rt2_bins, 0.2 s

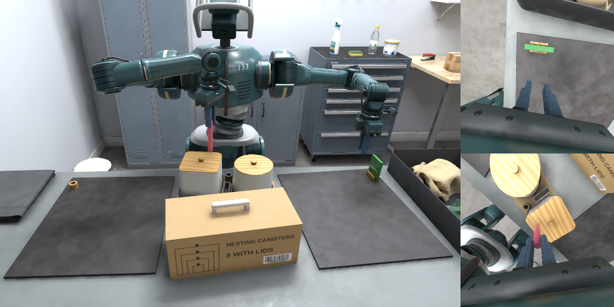R 261 -56 253, -1 -2 -100, 86 -50 0, 15. L 265 487 147, 0 -1 -100, 100 -3 0, 24. Base. Camera 1255 -32 696, -87 4 -49, 4 100 0

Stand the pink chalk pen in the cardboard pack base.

0 127 161 124 128 128 128 237 124 161 125 127 127 138 200 128 128 128
